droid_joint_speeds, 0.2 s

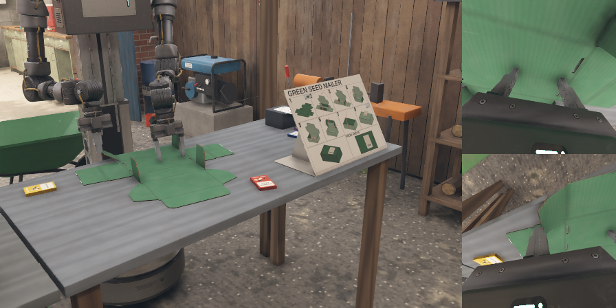R joints -3 7 -18 105 -11 -88 34, 416 -189 56, 24 -2 -97, 7 100 -1, 0. L joints 18 -8 -33 67 13 -73 17, 526 38 17, 25 -2 -97, 7 100 0, 80. Torso joints 928. Base. Camera 1937 -593 574, -79 50 -34, 54 84 -2

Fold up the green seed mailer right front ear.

[0.10, -0.07, -0.23, 0.08, 0.06, -0.18, 0.16, 1.00, 0.00, 0.00, 0.00, -0.01, 0.00, 0.00, 0.00, 0.27, 0.000, 0.000, 0.000, 0.00]
